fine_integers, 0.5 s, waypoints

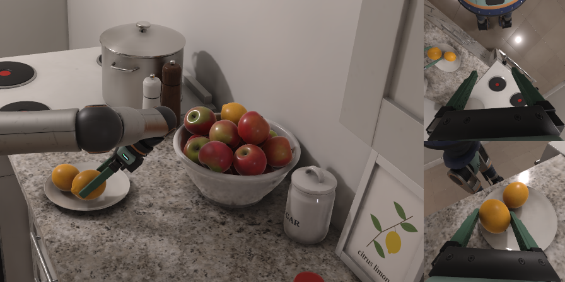R 325 -386 56, -32 62 -72, 94 27 -18, 68. L 347 -21 353, 0 0 -100, 0 100 0, 80. Camera -765 -993 920, 82 25 -51, 33 -94 7
32498,-38562,5575,-15144,-18708,-3947,6787,34743,-2148,35271,-28,31414,-34,8000

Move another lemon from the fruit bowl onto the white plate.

32444,-38584,3975,-15139,-18766,-3934,6538,34726,-2130,35275,-29,31413,-35,8000
